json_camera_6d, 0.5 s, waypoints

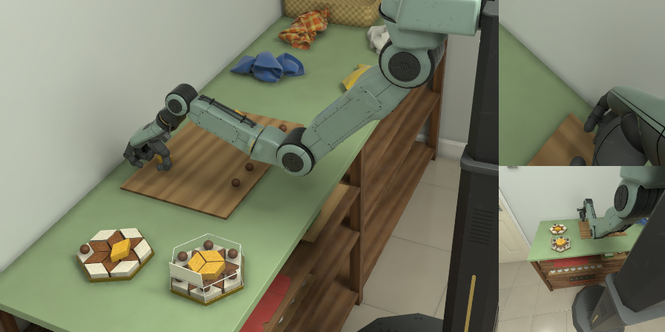R -280 9 1995, 8 81 58, -94 -13 31, 25, tips 22 25 128, 22 87 130, 8 52 90, -13 48 80. Base. Camera 1996, -8 -81 -58
{"arm": {"position": [-0.280, 0.009, 1.995], "rotation": [-0.328, 0.567, -0.756, -0.941, -0.128, 0.313], "gripper": 0.025, "thumb": [0.022, 0.025, 0.128], "index": [0.022, 0.087, 0.130], "middle": [0.008, 0.052, 0.090], "ring": [-0.013, 0.048, 0.080]}, "base": [0.000, 0.000, 0.000]}

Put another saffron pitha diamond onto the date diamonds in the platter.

{"arm": {"position": [-0.261, -0.050, 2.097], "rotation": [-0.475, 0.547, -0.689, -0.876, -0.218, 0.431], "gripper": 0.025, "thumb": [0.022, 0.025, 0.128], "index": [0.022, 0.087, 0.130], "middle": [0.008, 0.052, 0.090], "ring": [-0.013, 0.048, 0.081]}, "base": [0.000, 0.000, 0.000]}
